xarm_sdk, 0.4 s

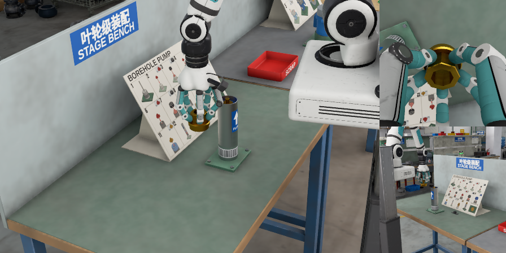R 428 58 233, 1 0 -100, 100 8 1, 38, tips 0 -27 146, 26 -8 146, 15 21 146, -17 23 146, -26 -8 146. Base. Camera 14 1334 951, 28 -82 -49, -95 -30 -5
arm.set_servo_cartesian([428.0, 57.6, 232.7, 179.6, -0.2, 94.5])
arm.set_gripper_position(204)
arm.move_thumb(0.0, -26.8, 146.0)
arm.move_index(25.6, -8.2, 145.8)
arm.move_middle(15.2, 20.8, 146.0)
arm.move_ring(-17.2, 22.5, 146.1)
arm.move_little(-26.0, -8.1, 145.8)
base.move(0.0, 0.0, 0.0)

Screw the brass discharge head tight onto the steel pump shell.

arm.set_servo_cartesian([396.9, -25.8, 266.5, 179.6, -0.1, 105.3])
arm.set_gripper_position(123)
arm.move_thumb(0.0, -11.7, 139.0)
arm.move_index(6.4, 0.5, 135.6)
arm.move_middle(2.3, 2.7, 134.0)
arm.move_ring(-3.5, 4.3, 134.7)
arm.move_little(-4.9, -1.7, 134.4)
base.move(0.0, -0.1, 0.0)
